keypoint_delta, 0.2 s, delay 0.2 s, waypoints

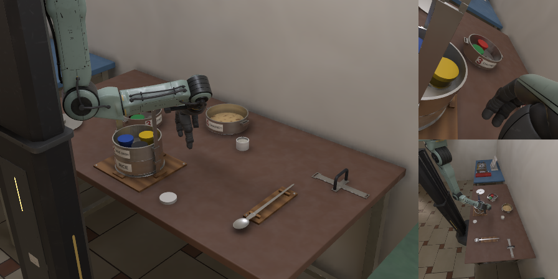R -94 886 1589, 1 100 2, -26 -1 96, 64, tips 19 14 149, 31 97 150, 8 97 150, -13 48 80. Base. Camera 999, -1 49 87, 100 2 0

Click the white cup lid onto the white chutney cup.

R480530403496498493504502495t500500500i500500500m500500500r500500500 B500500500
